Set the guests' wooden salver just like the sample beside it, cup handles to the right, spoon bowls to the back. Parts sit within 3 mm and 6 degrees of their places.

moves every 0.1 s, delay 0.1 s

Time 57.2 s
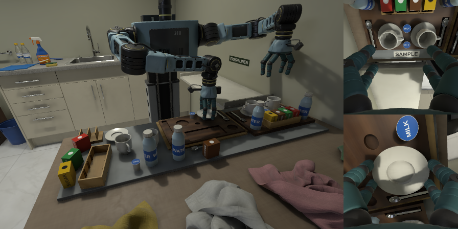C527 R539592429498600500502500600082t519451631i519549631m481549631r481451631e467526408 L614551440500600500403500474079t519548631i519453632m481452631r481548631e619510515

R499506501i500497501r500504501
R499508501m500498501
R499508501
R499506501i500496500m500496500r500505500
Rt500504500i500492500m500492500r500508500
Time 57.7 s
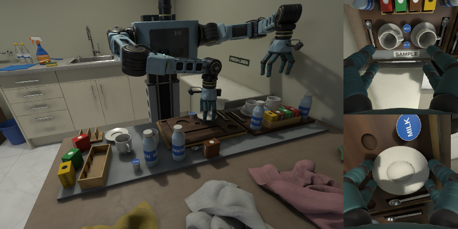C527 R539596429498600500501500600082t519451631i519549631m481549632r481451631e467528408 L614551440500600500403500474079t519548631i519453632m481452631r481548631e619510515

Rt500506500i500489500m500490500r500511500
Ri500491501m500492501r500510501
Rt499503501i501494501m501494501r500507501
Rt500502500i500496500m500497500r500505500
Rt500501500i500498500m500498500r500501500
Rt500499500i500501500m500501500r500499500
Rt500497500i500503500m500503500r500497500
Rt500495500i500505500m500505500r500495500
Rt500492500i500508500m500508500r500492500
Rt500494500i500505500m500505500r500495500
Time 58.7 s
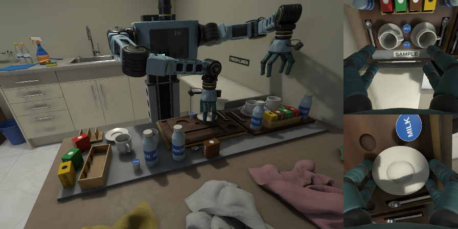C527 R539596429498600500502500600089t519448631i519552631m481552631r481447631e467528408 L614551440500600500403500474079t519548631i519453632m481452631r481548631e619510515

hold
R499498501
R499492501
R497483500500501499500t500506500i500495500m500495500r500506500
R491471495500507499500t500512500i500489500m500489500r500512500
